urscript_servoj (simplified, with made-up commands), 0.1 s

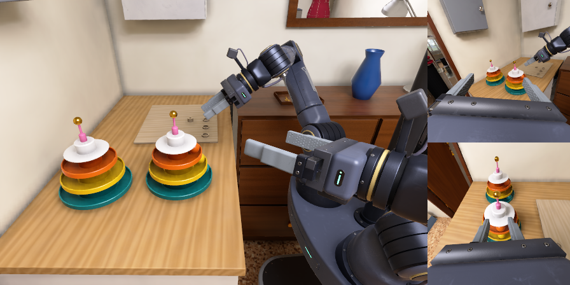R joints 73 33 128 121 97 -71 63, 435 -175 225, 82 7 -57, 8 -100 -1, 40. L joints -4 -29 -12 121 63 53 71, 356 178 326, 67 -74 -7, -72 -63 -28, 110. Torso joints 343. Base. Camera 476 495 526, -7 -85 -52, -100 9 -1
right: servoj([1.2766, 0.5791, 2.2264, 2.1086, 1.6939, -1.2360, 1.1043])
right: rq_move(162)
left: servoj([-0.0618, -0.5078, -0.2124, 2.1129, 1.0941, 0.9284, 1.2362])
left: rq_move(0)
set_torso([0.343])
set_base([0.000, 0.000, 0.0000])

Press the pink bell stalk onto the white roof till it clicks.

right: servoj([1.3173, 0.6078, 2.3485, 2.1321, 1.7373, -1.3178, 1.1023])
left: servoj([-0.0609, -0.5084, -0.2114, 2.1129, 1.0937, 0.9273, 1.2368])
set_base([0.000, 0.000, 0.0002])
